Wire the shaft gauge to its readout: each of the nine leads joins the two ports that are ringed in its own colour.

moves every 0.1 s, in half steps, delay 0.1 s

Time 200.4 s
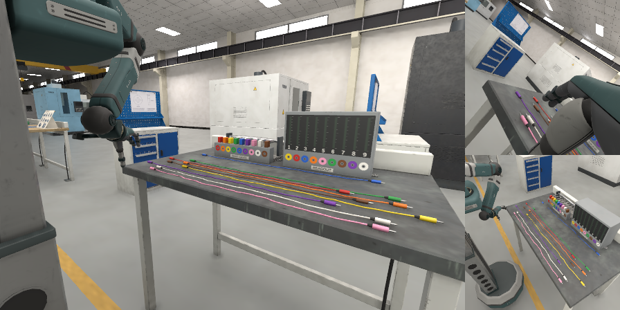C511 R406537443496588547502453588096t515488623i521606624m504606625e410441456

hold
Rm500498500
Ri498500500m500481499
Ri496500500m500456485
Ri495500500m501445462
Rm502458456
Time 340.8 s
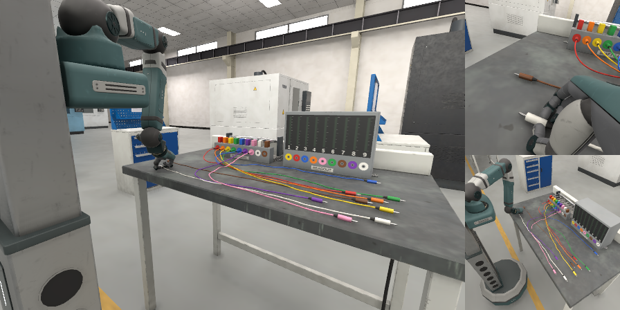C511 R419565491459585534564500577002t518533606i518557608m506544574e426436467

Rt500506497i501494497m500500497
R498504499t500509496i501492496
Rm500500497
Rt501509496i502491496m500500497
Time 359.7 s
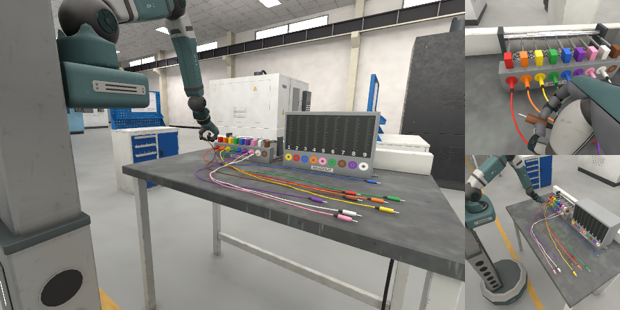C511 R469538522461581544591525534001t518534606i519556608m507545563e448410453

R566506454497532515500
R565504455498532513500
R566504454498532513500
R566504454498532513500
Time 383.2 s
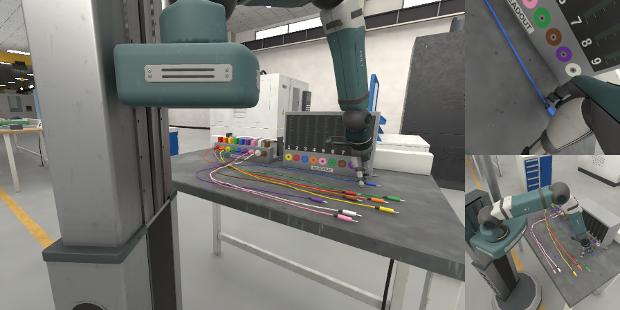C511 R612559425511596474558515580070t515490623i515605624m506544574e557427391

R479500471498500499500
R481500472
R482498473
R488484479
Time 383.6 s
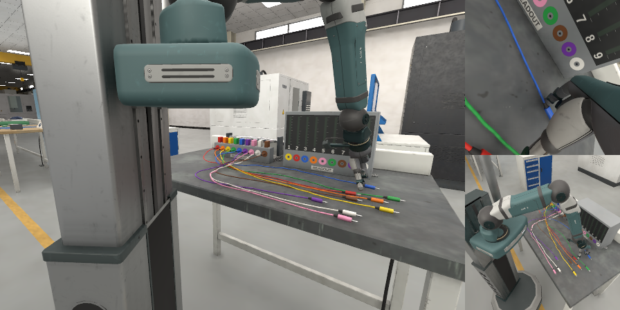C511 R608559419512596473558515580069t515490623i515604624m506544574e557424389

R492470487
R496466495
R500470500i500501500
R502484501
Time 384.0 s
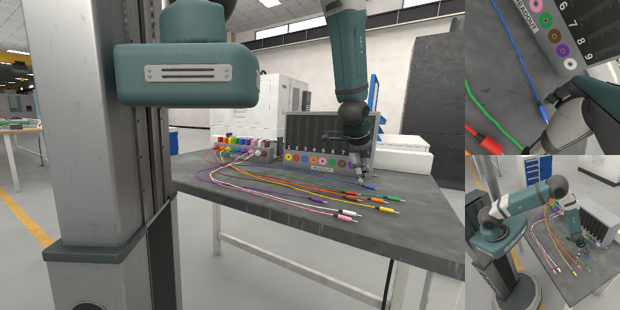C511 R606553417512595473558515580069t515490623i515603625m506544574e556418387

hold
hold
R501498498
R501498498500500500500t500507501i500494501
R502500501501502498500t500513501i500488501
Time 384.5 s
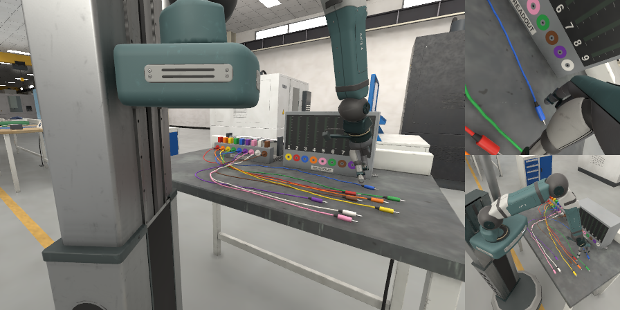C511 R606552417512595473558516580068t515490623i515603625m506544574e555416387

R506502502503504500500
R508502503504508501500i500494498
R509502504507510500500t500503497i500494490
R512504504507510500500t500506493i500490484
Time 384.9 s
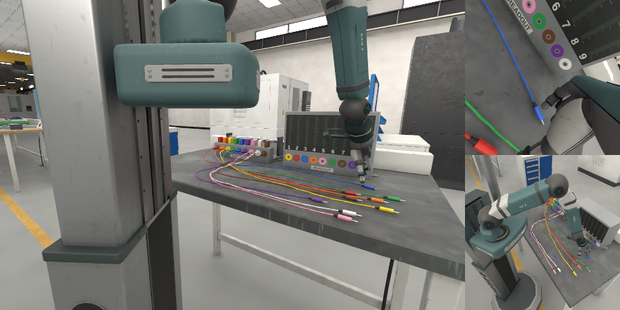C511 R608552417511596474561514578049t515503625i515590626m506544574e555417387

R512504504507512500500t501511485i501489484
R514504505507512500500t500510484i501490490
R514502505508512499500t501510488i502490496
R514502505508512499500t501511494i501490499
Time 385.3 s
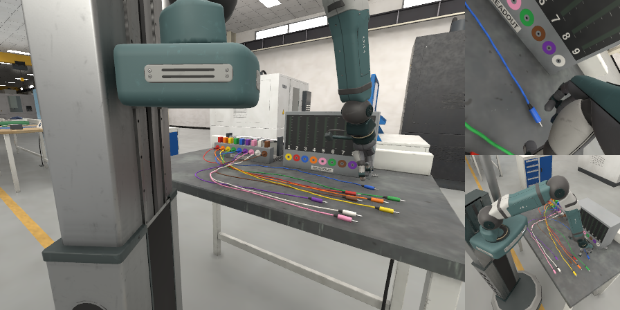C511 R610553419509597479567510573031t516514612i516576608m506544574e556419387

R514502505510512500500t501510498i500495500
R512504504510512500500t501509499i500496500
R512504504509512501500t500502499i501495498m500500499
R511502505507510500500t500497500i500498500m500500501
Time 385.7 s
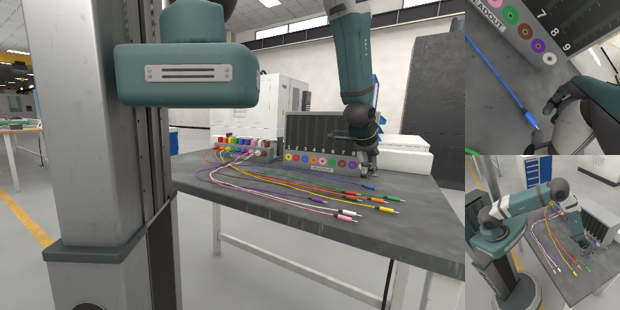C511 R613554420507599485574505567015t517526606i517568608m506544574e557420386

R511502505507508500500t500500501m500500501
R509502504506508499500t501502501
R506502502506506499500t500503500i500498500
R504502501504506501500t501510496i502489495m500500498
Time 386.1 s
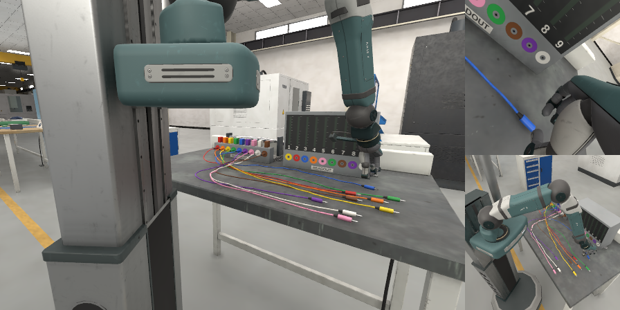C511 R616554421506599490578502562014t517526607i517566608m506543574e558422386

R504502501503504500500t500501500i500499500m501500500
R502500501i500503501m500500501
Rm500500501
hold
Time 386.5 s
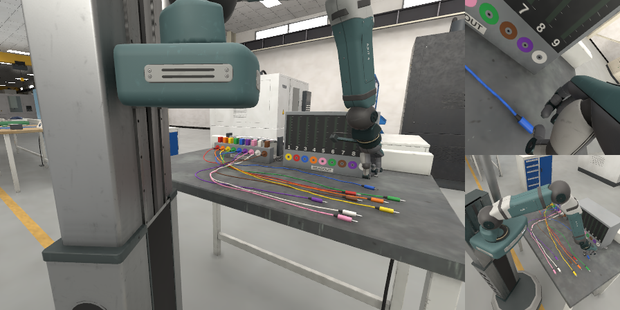C511 R616555421506600492580500560008t518530606i518563607m507543574e558423386

hold
R501518506
R500536510500498500500
R501540513
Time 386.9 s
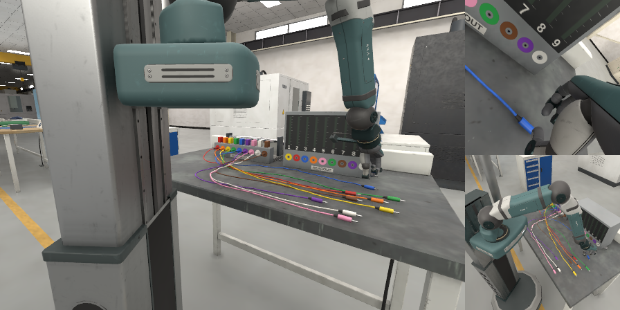C511 R616556422506600492580500560011t517528607i518566608m506543574e559424387

R500538510
R499532504
R500522500t500505500i500495500
R500512500
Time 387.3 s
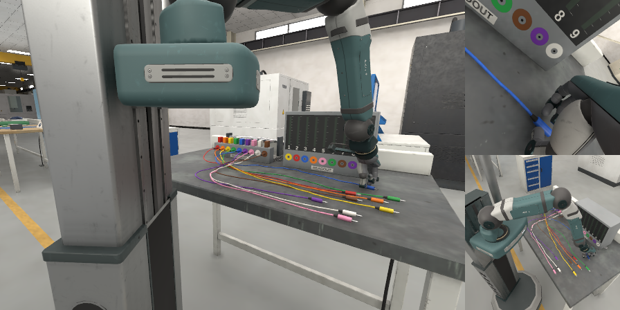C511 R616564424506600492580500561011t517528607i518566608m506543574e560432389

R498506499
Ri500496501
Ri500496501
Rt500502500i500496501
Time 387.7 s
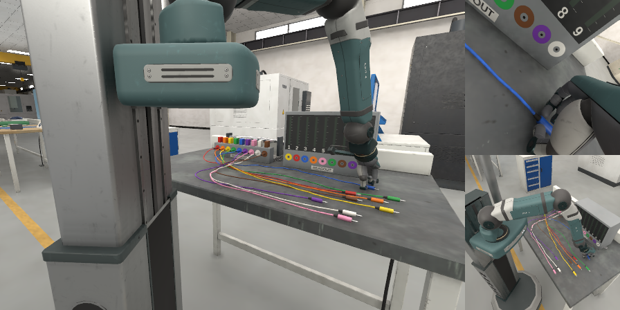C511 R617565424506600493580499561004t517533606i518561607m506543574e560433389

Rt500503500i500496501
Rt500499499i500500501
Rt501502498i501497498m500500499
Rt501506496i501494496m500500497
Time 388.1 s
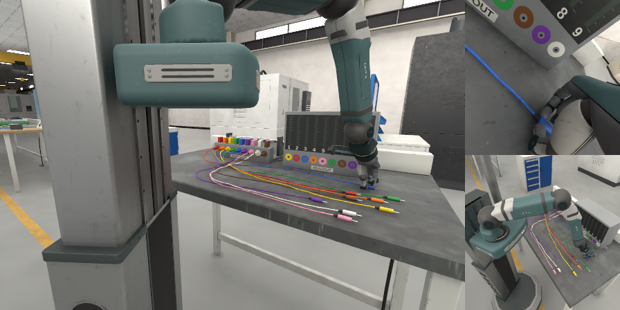C511 R617565424507600493580499560002t517534607i518558608m506543574e560433389

Rt501509496i501492496
Ri501493497m500500497
R500502497t501508496i502492497m500500497
R500492497m500500497
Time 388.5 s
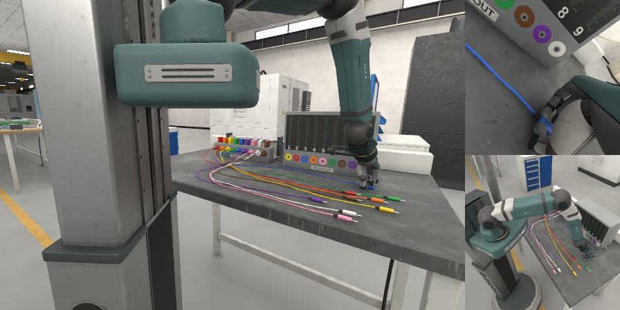C511 R617565424506600493580499561000t518535605i519557606m506543571e560433389

R500480497m500500497
R498474499t501508497i501491496m500500497
R498478499
R500488500m500500497
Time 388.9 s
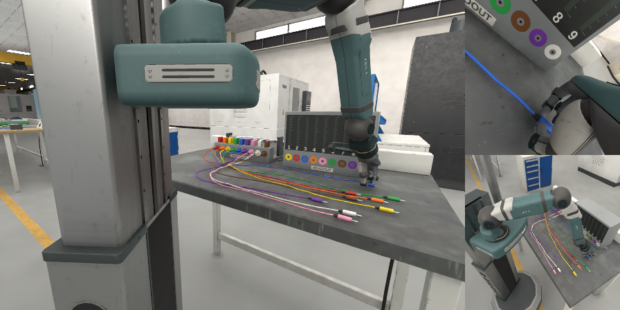C511 R616562424506600492580500561000t518536605i520557607m506543567e560430388

hold
R500498500
Rm500501498
hold
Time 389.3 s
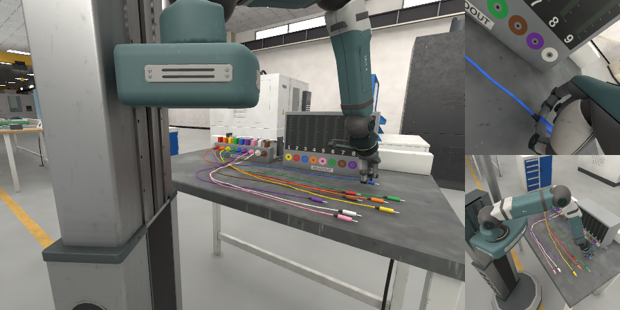C511 R616561424506600492580500561000t518535606i521556607m506544565e559428388

hold
R504500498497494498500
R506500495493488493500
R507500493491486492500
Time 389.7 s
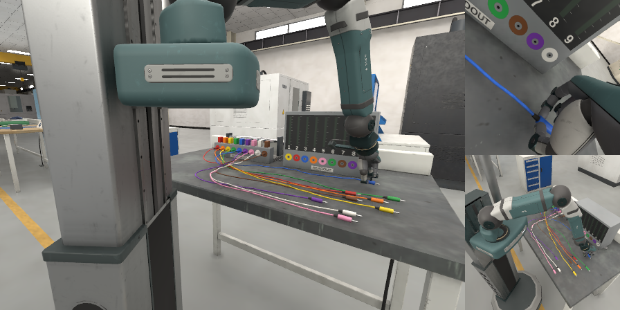C511 R617560424507599491579500562000t518535606i521556607m506545563e560428388

R509500494490484490500
R510498492489482488500
R510500492489482488500
R509502494488482489500
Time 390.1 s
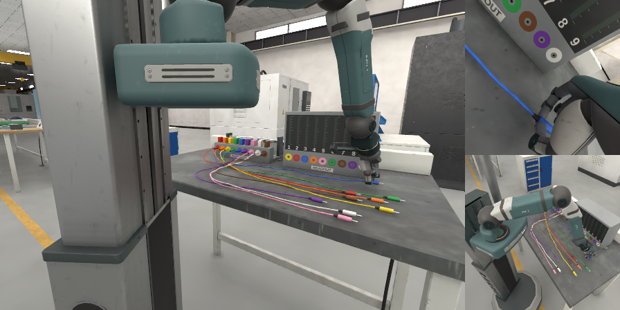C511 R619560422516598485570499571000t518535606i521556607m506545563e560429388

R509504494490484490500
R509510494491486492500
R506518495493490493500
R502520497496494495500
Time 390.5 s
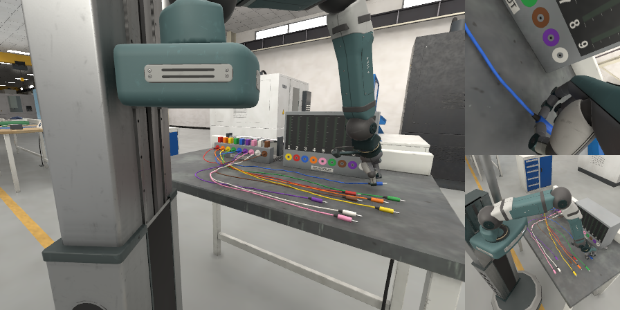C511 R621561421526595480561500579000t518535606i521556607m506545563e561431387

R500518500t502507497i500493496
Rt501502499i500498499
Rt500499500i500501500
Rt499497500i500503500
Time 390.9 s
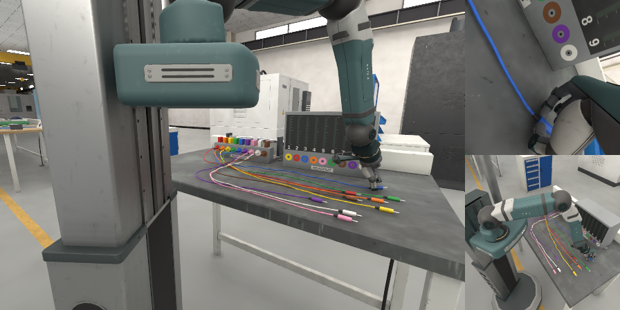C511 R622565420529594480559500581001t518535606i520556607m506545563e561434388

Rt499495500i500505501
Rt500492501i499510501m500499505
R501502498t500494500i497511501m500500506
Rt500499500i497510501m500501507
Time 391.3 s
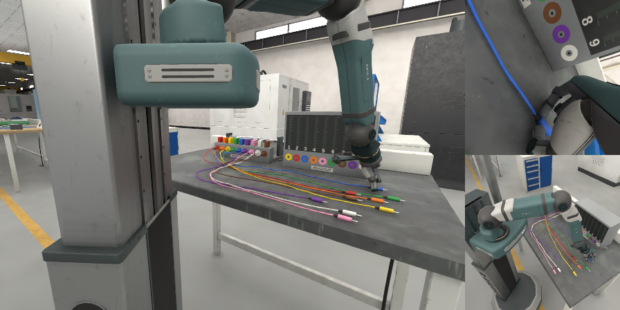C511 R622565420529594480559500581008t517529606i520560607m506544564e561434388

Ri497506501m500500506
Rt500501500i498502501m500499506
Rt500504498i500495499m500499502
Rt501507497i502491497m500500497
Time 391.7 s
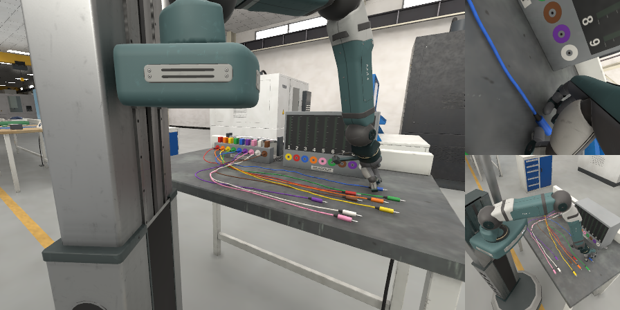C511 R622565420529594480559500581013t517528606i517569607m506544573e561434388

Rt501509497i502490497m500500497
Ri501493498m500500497
Rt500494503i499505503m500500504
Rt499492503m500499503
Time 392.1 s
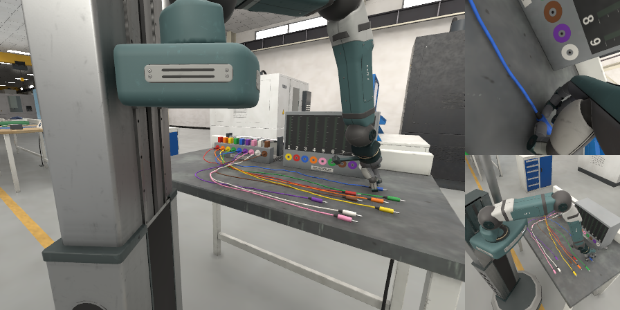C511 R622565420528594479559500581001t518535604i519560605m507543570e561434388

Rt499492503i498507503m500500502
Ri499504502m500500501
R500500500t500498500
R500488500t500499500
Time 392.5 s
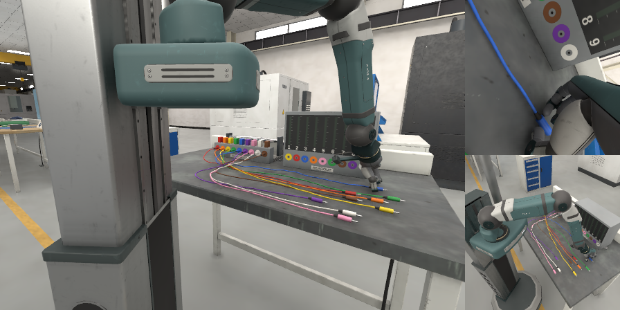C511 R622565420529594480559500581012t517528607i517566607m507543573e561434388

R498474499t500500499
R495464497t500501500i500499500
R493462495i500499499
R495468497
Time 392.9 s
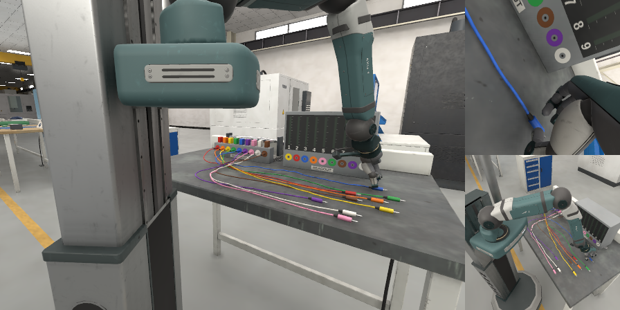C511 R621560420529594480559500581013t517527606i517567608m507543574e560429387

R498478496
R498488496
hold
R500500500
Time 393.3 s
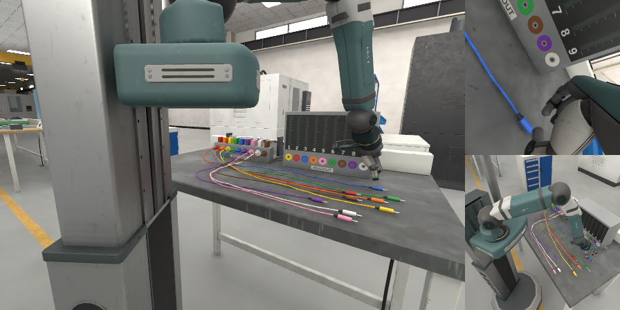C511 R621555419529594479559500581012t517528607i517566608m507543574e559424386

hold
R497500498t499494500i499506500
R483498486499500502500t498485505i498517507
R468498473498500503500t499481513i498524517
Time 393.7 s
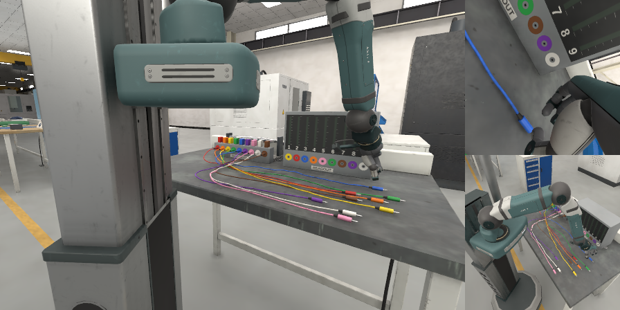C511 R620555419528594479559500581013t517527607i517567608m507543574e559424386

R455496459498502503500t501479517i499517516
R447496451497502505500t500487512
R442494447495502507500t500493505i500502502
R440494446495502507500t498498501
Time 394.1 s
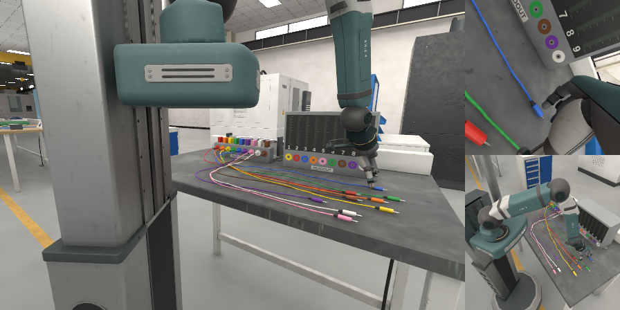C511 R611554411526594477560503580048t517503624i515590625m507543574e558419384

R440496446497504505500t500499500i500502500
R442496447497504505500t499499500
R440496446495504507500
R441494444495504507500
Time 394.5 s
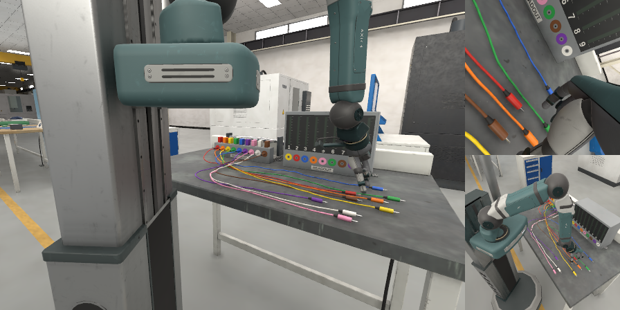C511 R597553399522594474561508579051t516502624i515592625m507543574e557413381

R441496444495504507500
R440496446495506507500
R442496447497506505500
R443494446497506505500
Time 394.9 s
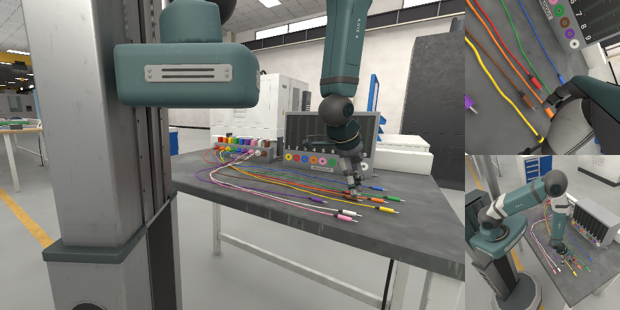C511 R584552387517594471564513576051t515501625i515592625m507543574e556409377

R443494446495506507500
R440496446495508507500
R443496448498508506500
R452496454497508505500
